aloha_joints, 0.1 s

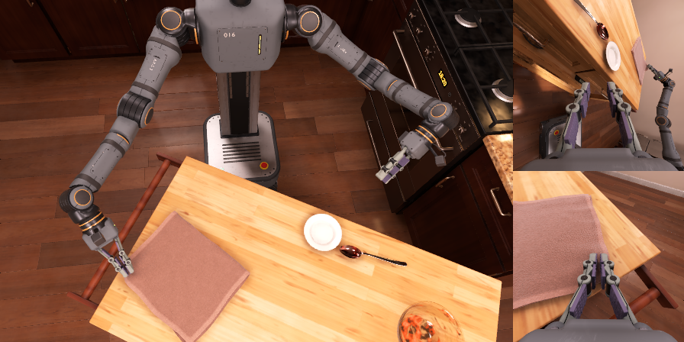R joints 67 26 33 54 -69 -57, 785 -382 961, 70 41 -59, 50 -86 0, 5. L joints 38 52 75 95 -90 15, 599 388 1016, 47 -67 -57, 2 -64 77, 30. Torso joints 618. Camera 1002 -78 1948, -44 8 -90, 11 99 3
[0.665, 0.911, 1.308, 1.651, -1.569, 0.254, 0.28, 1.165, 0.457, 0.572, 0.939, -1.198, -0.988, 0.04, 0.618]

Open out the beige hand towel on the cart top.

[0.665, 0.911, 1.308, 1.651, -1.569, 0.253, 0.28, 1.183, 0.452, 0.496, 0.944, -1.157, -1.034, 0.24, 0.618]
